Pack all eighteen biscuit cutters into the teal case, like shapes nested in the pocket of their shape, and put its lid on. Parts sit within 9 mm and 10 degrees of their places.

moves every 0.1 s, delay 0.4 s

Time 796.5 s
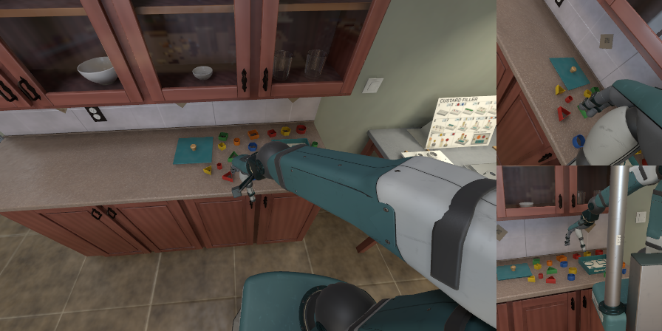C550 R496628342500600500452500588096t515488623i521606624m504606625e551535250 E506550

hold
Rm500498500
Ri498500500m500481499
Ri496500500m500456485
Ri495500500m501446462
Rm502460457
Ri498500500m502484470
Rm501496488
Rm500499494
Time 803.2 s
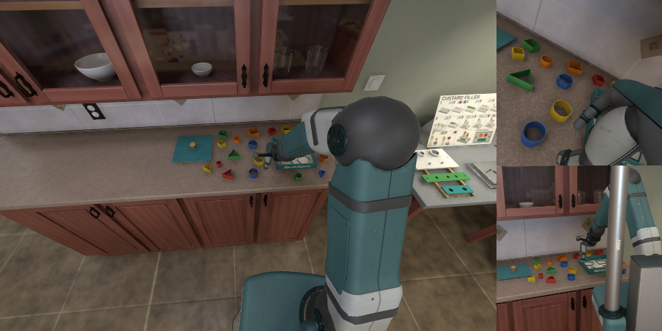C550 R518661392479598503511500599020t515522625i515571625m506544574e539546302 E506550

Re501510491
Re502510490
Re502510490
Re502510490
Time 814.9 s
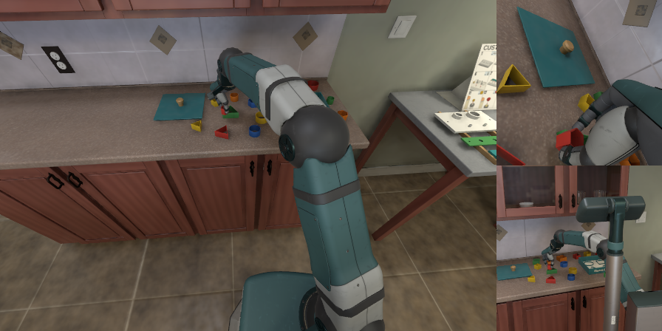C550 R479612418513599510444499583011t515528624i515564625m506544572e525554310 E506550

R555500505500509499500
R555500505500509499500
R556501505499509500500
R555500505500509500500
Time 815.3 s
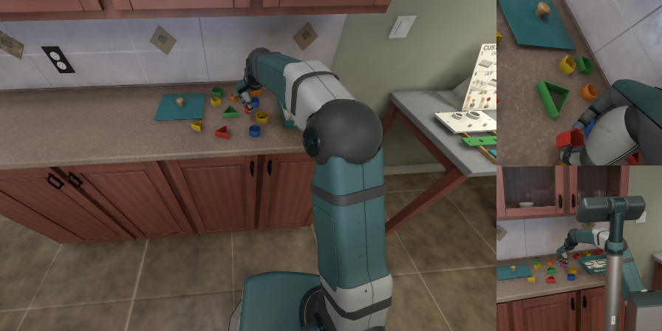C550 R502612420514599507456499590011t515528624i515564625m506544572e533550307 E506550

R555500505500509500500
R556500505500509500500
R556501505500509500500
R555500504500509500500
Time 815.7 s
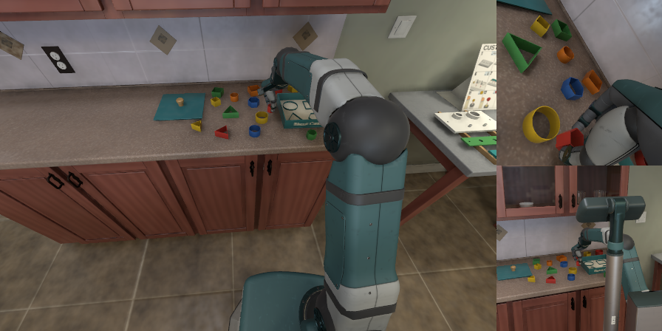C550 R524613422515599505468500595011t515528624i515564625m506544572e540548306 E506550

R553500504500509500500
R549501504500508500500
R539500503500506499500
R528500502500504499500
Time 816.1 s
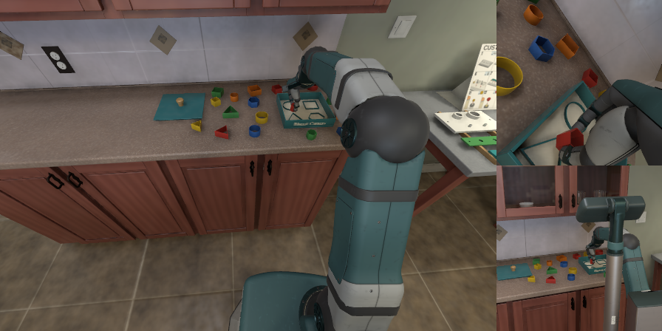C550 R547613424515599503481500598011t515528624i515564625m506544572e547549307 E506550

R516500501
R506500500500501500500
hold
hold
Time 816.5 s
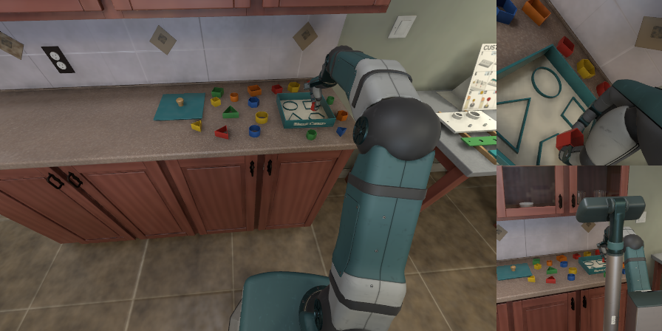C550 R566613426515599501493500600011t515528624i515564625m506544572e552550309 E506550

R501507500
R501514501
R501519501
R500520500
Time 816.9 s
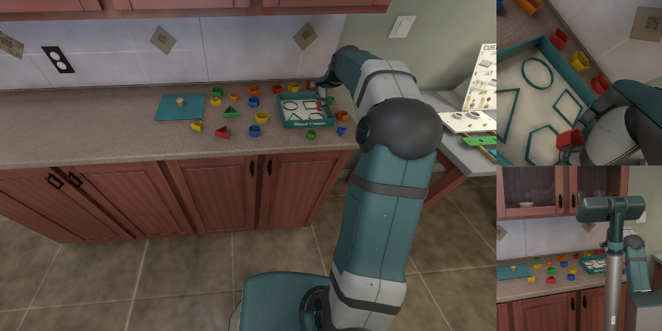C550 R570613426516599501495500600011t515528624i515564625m506544572e554551310 E506550

R500518499
R500514500t501502500i500498500
R500508500t500501500i500499500
Rt500499500i500501500
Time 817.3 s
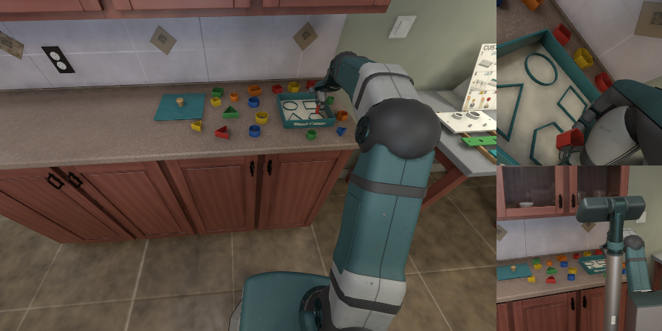C550 R571618426516599501495500600011t515528624i515564625m506544572e554552311 E506550

Rt500497500i500503500
Rt500496500i500504500
hold
Rt500499500m500500501
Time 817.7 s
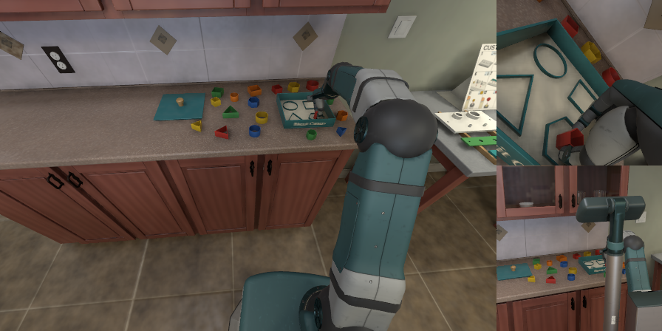C550 R571624426516599501495500600012t515527625i515565626m506544572e554552312 E506550

Rm500500502
Rt500501500
Rm500500502
hold
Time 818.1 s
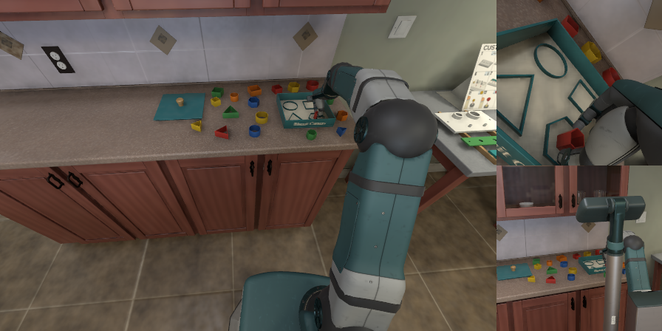C550 R571624426516599501495500600018t515524625i515569626m506544572e554552312 E506550

hold
R500488500
R500478499t500495500i500505500
R498476494500502502500t500494500i500506500
R496481489500506504500
R494489482500509507500
R492497475500512509500
